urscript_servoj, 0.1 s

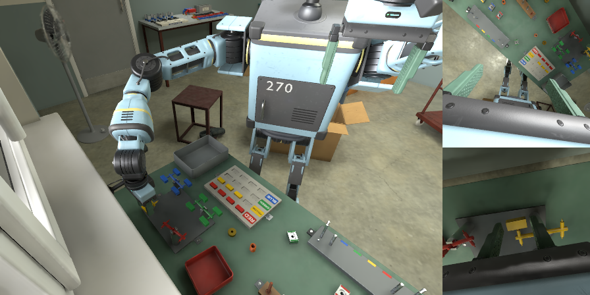R joints 99 46 -116 69 99 -62 48, 536 -401 851, -1 0 -100, -46 -89 0, 47. L joints 134 16 -82 66 -67 116 -122, 474 98 1338, -1 0 -100, 0 -100 0, 110. Torso joints 493. Base. Camera 921 -23 1509, -74 -22 -64, -29 96 1
servoj([1.7315, 0.8042, -2.0323, 1.2027, 1.7225, -1.0768, 0.8443]) # right
rq_move(146) # right
servoj([2.3349, 0.2761, -1.4284, 1.1605, -1.1765, 2.0170, -2.1281]) # left
rq_move(0) # left
set_torso([0.493])
set_base([0.000, 0.000, 0.0000])

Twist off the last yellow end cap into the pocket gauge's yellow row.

rq_move(235) # right
